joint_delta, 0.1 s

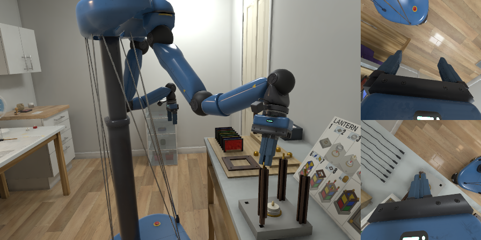R joints 71 38 75 -24 -108 -108, 183 -788 233, -34 -19 -92, -47 88 -1, 4. L joints 9 -25 134 0 -109 -9, 271 244 110, 0 0 -100, 0 100 0, 94. Torso joints 795. Base. Camera -248 -1283 512, 34 91 -24, 93 -36 -5

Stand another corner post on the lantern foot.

R501497499501504501496 B500500500
